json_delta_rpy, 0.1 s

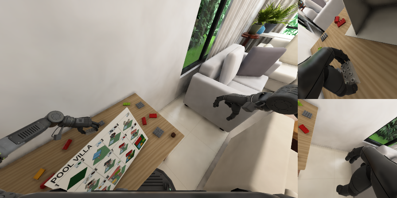R 367 -372 313, 0 0 -100, 97 26 0, 68, tips 15 5 124, 23 89 125, 6 89 125, -10 40 66, -21 39 59. L 374 397 78, 0 0 -100, -39 92 0, 58, tips 15 -10 124, 24 -83 125, 6 -83 125, -10 -42 56, -22 -41 51. Base. Head 0 47. Camera 71 1 724, 68 0 -73, 0 -100 0

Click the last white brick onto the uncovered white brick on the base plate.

{"right": {"position": {"x": 0.3, "y": -0.3, "z": -0.2}}, "left": {"grip": 0.45}, "base": {"forward": -0.7, "left": -0.1, "turn_left": 3.4}}
